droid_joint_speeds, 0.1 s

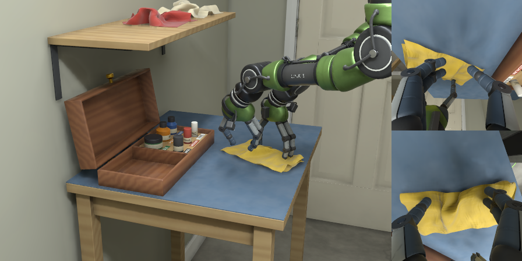R joints -41 -19 89 -42 -66 -88, 305 -114 19, -2 1 -100, -82 57 2, 100, tips 0 -59 146, 12 58 146, -12 58 147. L joints -31 -14 92 -1 -34 -150, 375 -4 68, -5 -34 -94, 99 -14 0, 40, tips 0 29 146, 12 -28 147, -12 -28 146. Torso joints 839. Base. Camera 92 1270 559, 30 -90 -33, -95 -31 0

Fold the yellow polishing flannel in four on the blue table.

[0.02, 0.01, -0.03, -0.01, 0.02, 0.00, 0.21, 0.000, 0.000, 0.000, 0.000, 0.000, 0.000, 0.000, 0.000, 0.000, 0.00, 0.00, 0.00, 0.00, 0.00, 0.00, 0.68, 0.000, 0.000, 0.000, 0.000, 0.000, 0.000, 0.000, 0.000, 0.000, 0.000, 0.000, 0.000, 0.00]
